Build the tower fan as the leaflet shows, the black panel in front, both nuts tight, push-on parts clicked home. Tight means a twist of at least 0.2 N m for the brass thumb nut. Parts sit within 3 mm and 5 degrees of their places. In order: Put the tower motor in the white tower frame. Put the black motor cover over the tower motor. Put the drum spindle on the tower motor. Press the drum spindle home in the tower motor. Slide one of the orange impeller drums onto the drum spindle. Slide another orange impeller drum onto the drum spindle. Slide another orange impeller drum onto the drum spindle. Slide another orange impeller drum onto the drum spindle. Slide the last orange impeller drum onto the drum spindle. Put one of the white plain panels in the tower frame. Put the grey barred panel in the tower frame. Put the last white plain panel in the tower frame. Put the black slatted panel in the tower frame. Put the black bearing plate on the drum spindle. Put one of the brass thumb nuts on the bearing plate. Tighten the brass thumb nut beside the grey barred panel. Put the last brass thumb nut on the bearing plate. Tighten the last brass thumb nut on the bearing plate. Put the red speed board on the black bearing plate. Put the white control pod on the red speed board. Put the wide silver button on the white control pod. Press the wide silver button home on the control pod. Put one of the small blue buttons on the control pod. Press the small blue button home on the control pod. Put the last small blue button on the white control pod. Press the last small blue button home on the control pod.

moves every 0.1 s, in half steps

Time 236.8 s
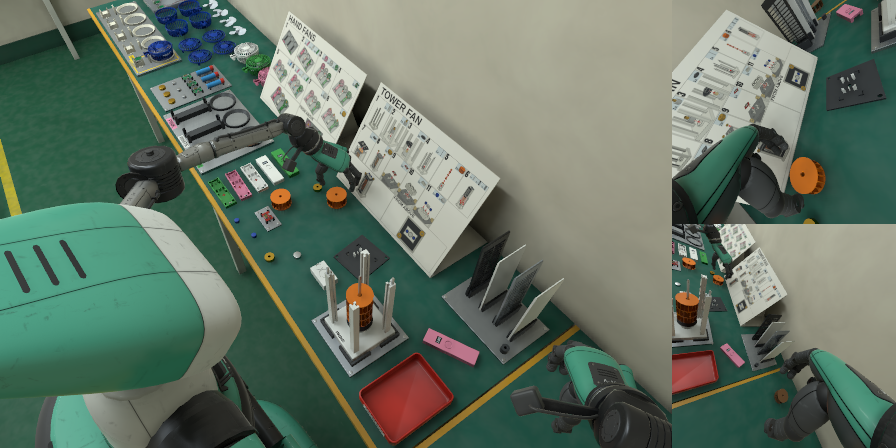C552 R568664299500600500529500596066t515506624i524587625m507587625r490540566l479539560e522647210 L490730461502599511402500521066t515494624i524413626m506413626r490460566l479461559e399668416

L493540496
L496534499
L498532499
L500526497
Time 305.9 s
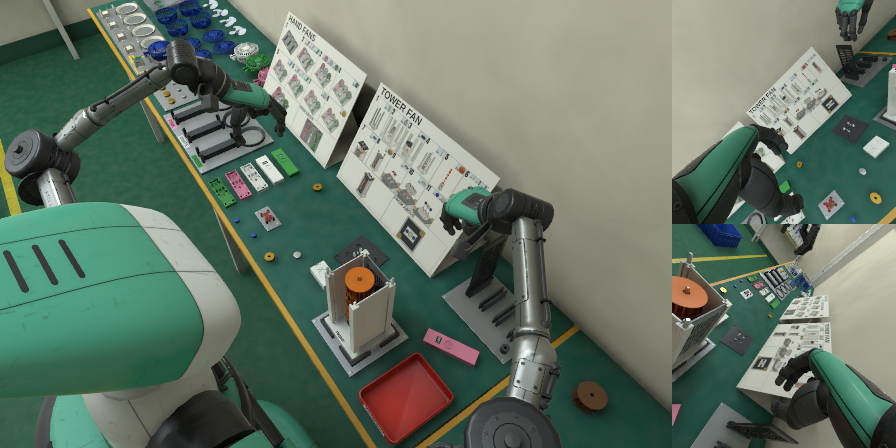C552 R555681381516598512445499584019t515530625i524564625m506564625r490540566l479539560e539637278 L452663436500600500408500461066t515494624i524413625m506413625r490460566l479461560e355647405

R595520518
R569526514e484518552
R540532508
R517520504
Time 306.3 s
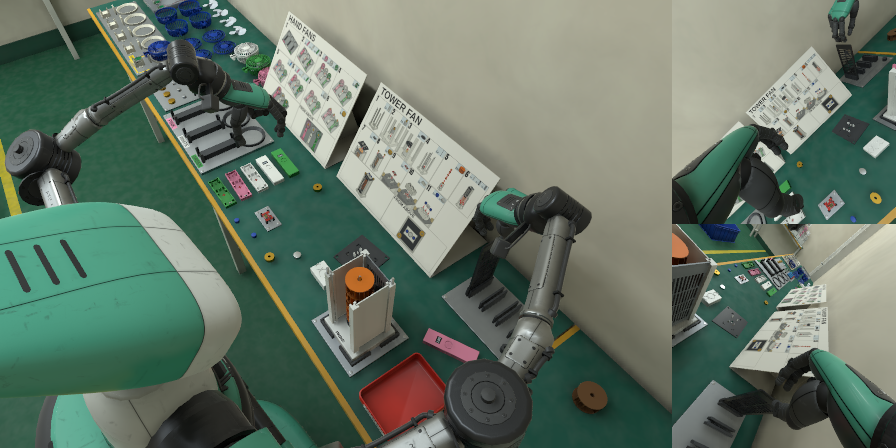C552 R570687384517598511446500584019t515530625i524564625m506564625r490540566l479539560e536642289 L452664437500600500408500461066t515494624i524413625m506413625r490460566l479461560e355648405

hold
hold
hold
hold
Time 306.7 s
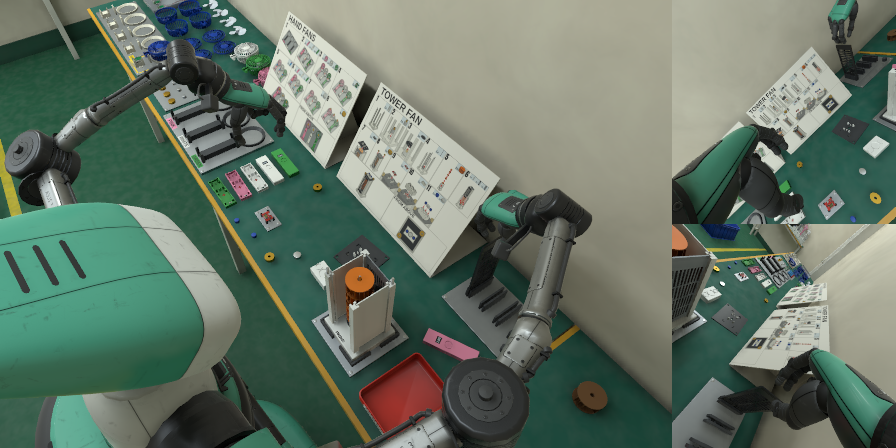C552 R570688385517598511446500584019t515530625i524564625m506564625r490540566l479539560e536642289 L451663436500600500408500461066t515494624i524413625m506413625r490460566l479461560e355647405

R502518504
R501536508497500500500
R500542506
R500534503
